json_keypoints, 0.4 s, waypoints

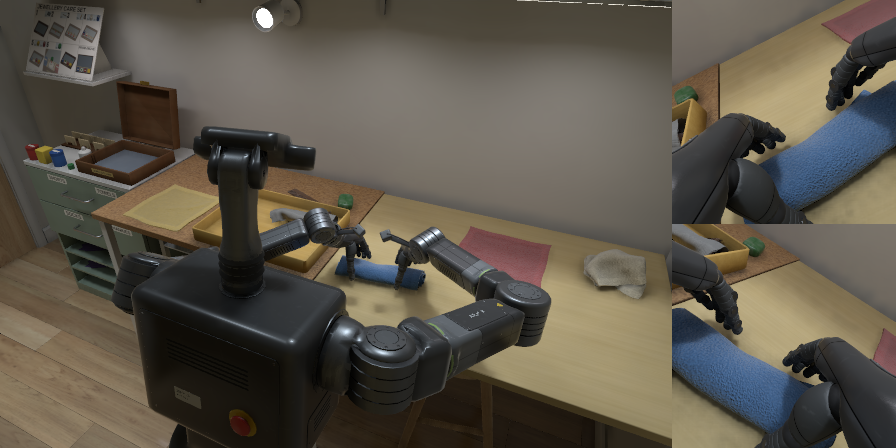R 622 -75 784, -4 27 -96, 97 26 4, 92, tips 15 -7 125, 21 100 125, 4 100 126, -12 101 121, -28 99 105. L 609 39 784, 3 -27 -96, -100 2 -3, 92, tips 15 7 124, 21 -101 126, 4 -100 125, -13 -101 121, -27 -99 105. Base. Camera -379 -359 1602, 76 36 -54, 43 -90 -1
{"right": {"points": [626.6, -107.3, 899.6, 568.2, -89.2, 782.2, 676.2, -60.5, 786.1], "thumb": [14.8, -6.5, 124.7], "index": [21.1, 100.1, 125.4], "middle": [4.1, 100.5, 125.7], "ring": [-12.5, 101.1, 121.3], "little": [-27.5, 98.7, 105.3]}, "left": {"points": [605.9, 71.4, 899.2, 553.1, 39.9, 781.8, 665.3, 37.7, 785.6], "thumb": [14.8, 6.9, 124.5], "index": [21.3, -100.5, 125.9], "middle": [3.8, -100.2, 125.3], "ring": [-12.6, -100.8, 121.2], "little": [-27.4, -99.3, 105.0]}, "base": [0.0, 0.0, 0.000]}

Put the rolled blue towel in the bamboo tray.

{"right": {"points": [626.5, -107.7, 882.9, 568.2, -89.6, 765.5, 676.1, -61.0, 769.4], "thumb": [14.9, -6.6, 124.9], "index": [21.1, 100.2, 125.4], "middle": [4.2, 100.7, 125.7], "ring": [-12.4, 100.5, 121.1], "little": [-27.7, 100.4, 105.0]}, "left": {"points": [605.3, 71.3, 882.8, 552.6, 39.9, 765.4, 664.7, 37.6, 769.4], "thumb": [14.9, 6.8, 124.5], "middle": [3.9, -100.4, 125.3], "ring": [-12.6, -101.0, 121.2], "little": [-27.7, -101.0, 104.6]}}
